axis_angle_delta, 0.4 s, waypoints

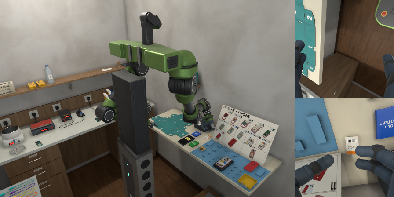R 557 -19 983, 0 -3 -100, 10 99 -3, 32, tips 0 -25 129, 12 24 131, -12 23 131. L 161 233 1010, 45 6 -89, -88 -13 -45, 126, tips 0 75 145, 12 -74 147, -12 -74 147. Base. Camera -588 -930 1931, 49 77 -41, 83 -56 -6

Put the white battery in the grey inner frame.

right position: 1.2 1.7 0.1; rotation: -0.14 0.05 -0.99 0.6; thumb: 0.0 0.0 0.0; index: 0.0 0.0 0.0; middle: 0.0 0.0 -0.1
left position: 0.0 0.0 0.0; rotation: 0.63 -0.77 -0.13 0.1
